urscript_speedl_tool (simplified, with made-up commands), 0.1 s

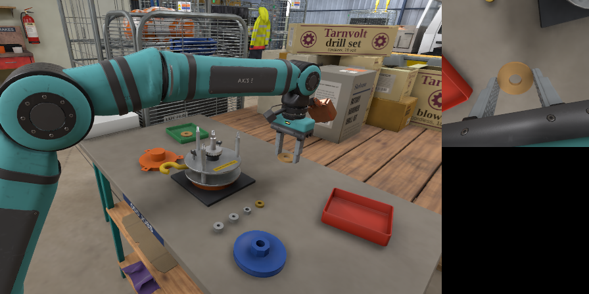R 204 344 669, 0 100 0, -66 0 75, 51. Base. Camera 454, 1 43 90, 100 -2 0

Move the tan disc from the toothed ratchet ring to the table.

speedl(in_tool([-0.033, -0.040, 0.182, 0.00, 0.00, 0.00]), a=5)
rq_move(150)
set_base([0.000, 0.000, 0.00])
